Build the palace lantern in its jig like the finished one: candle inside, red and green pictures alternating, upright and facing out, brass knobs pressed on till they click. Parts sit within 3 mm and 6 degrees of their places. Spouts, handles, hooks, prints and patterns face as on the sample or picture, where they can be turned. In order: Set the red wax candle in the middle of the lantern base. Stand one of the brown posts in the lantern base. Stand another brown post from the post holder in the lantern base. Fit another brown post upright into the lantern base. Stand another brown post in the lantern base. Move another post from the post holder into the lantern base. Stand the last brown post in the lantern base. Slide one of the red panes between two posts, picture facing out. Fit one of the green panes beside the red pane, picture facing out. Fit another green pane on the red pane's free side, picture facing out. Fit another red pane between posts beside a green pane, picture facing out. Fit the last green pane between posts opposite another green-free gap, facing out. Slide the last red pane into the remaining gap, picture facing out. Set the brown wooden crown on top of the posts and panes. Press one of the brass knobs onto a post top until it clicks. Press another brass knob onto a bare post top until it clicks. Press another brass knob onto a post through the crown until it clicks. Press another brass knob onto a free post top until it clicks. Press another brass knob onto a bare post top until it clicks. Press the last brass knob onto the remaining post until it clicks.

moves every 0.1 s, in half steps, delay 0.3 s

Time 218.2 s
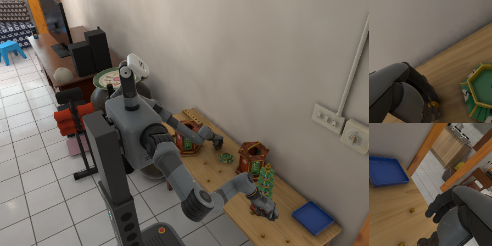C537 R582796461504600498588495452038t517520623i526574625m506574624r487540567e501711413 L543831625503600503431504427010t517467624i525440625m506442625r487460566e444744617

Lr500500497
hold
Lr500500497
hold
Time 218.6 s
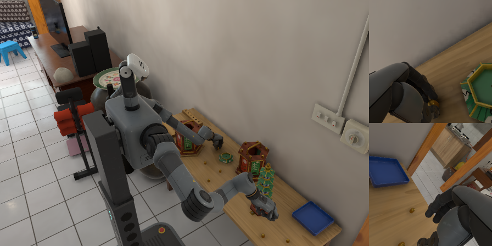C537 R582796461504600498588495452038t517520623i526574625m506574624r487540567e501711413 L543832625503600503431504427006t517464623i525439624m506443624r487460563e444744617

L500496500
L500480500r500499498e498488514
L499458502e493478525
L499432502e486470535
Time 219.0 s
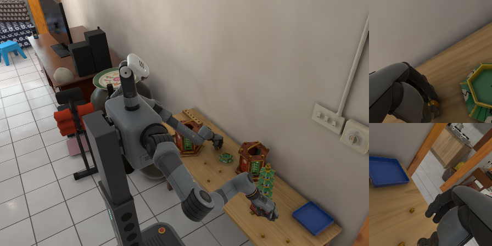C537 R582796461504600498588495452038t517520623i526574625m506574624r487540567e501711413 L543832625503600503431504427006t517464623i525439624m506443625r487459559e444744617

L499410502r500499499e481464542
L501398503500502500500t501486496i499508498r500499499e483460543
L500394504500504500500t501485494i499509497m500508496r500499499e484456541
L500392509500506500500t501483494m500509496e485452539
